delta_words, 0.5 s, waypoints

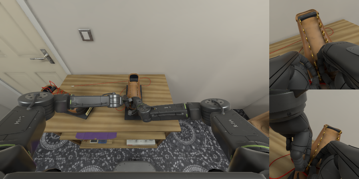R -23 611 376, -41 88 26, -2 -29 96, 0, tips 14 31 91, 16 43 92, 6 37 57, -8 35 51, -18 34 46. L -40 613 374, 40 91 -8, 12 -14 -98, 0, tips 15 -30 90, 16 -45 92, 6 -38 54, -8 -35 49, -18 -34 44. Base. Head 0 50. Camera 714, 0 77 64, 100 0 0

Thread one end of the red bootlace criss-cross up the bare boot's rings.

R right 0 open 1t501503498i500497498m500500500r500500500l500500500 L right 0 open 7t500504501i499492500m500500505r500501504l500501503 B500500500 E500500
